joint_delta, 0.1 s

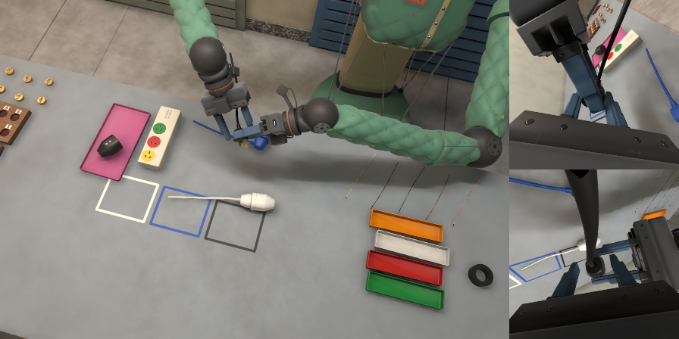R joints 78 85 -68 113 -76 61 19, 715 -495 187, 47 45 -76, -23 89 39, 56. L joints 72 -4 -69 88 -122 44 -59, 723 -488 184, 22 -89 -39, -42 28 -86, 36. Torso joints 558. Camera 1228 -395 1112, -41 -4 -91, -17 98 3

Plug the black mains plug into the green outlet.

R520499475500499494500500 L500500500500500500500490
